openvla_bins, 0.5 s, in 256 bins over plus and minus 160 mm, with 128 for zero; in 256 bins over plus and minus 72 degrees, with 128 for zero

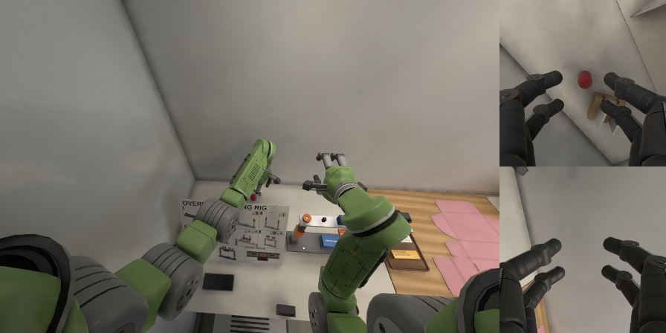R 224 7 534, 6 -35 94, 1 -94 -35, 45, tips 18 -31 147, 18 31 147, -18 31 147, -18 -30 147. L 52 102 859, 0 64 77, -63 60 -50, 45, tips 18 30 147, 18 -30 147, -18 -31 147, -18 30 146. Base. Camera 1667, 0 -64 -77

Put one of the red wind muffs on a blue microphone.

128 128 128 128 128 128 92 128 128 128 128 128 128 128 128 128 128 128 128 115 157 165 128 136 137 91 128 128 128 128 128 128 128 128 128 128 128 128 128 128 128
